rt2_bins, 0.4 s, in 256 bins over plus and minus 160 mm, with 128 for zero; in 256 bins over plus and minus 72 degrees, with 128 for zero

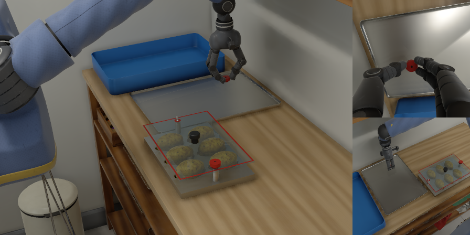R 822 153 97, 1 0 -100, -99 16 -1, 19, tips 0 -23 176, 15 16 178, -15 22 178. Base. Camera 68 -1606 958, 27 84 -47, 94 -33 -6

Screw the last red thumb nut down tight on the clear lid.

0 106 112 131 127 128 156 247 128 128 128 128 128 128 128 128 128 128 128 128
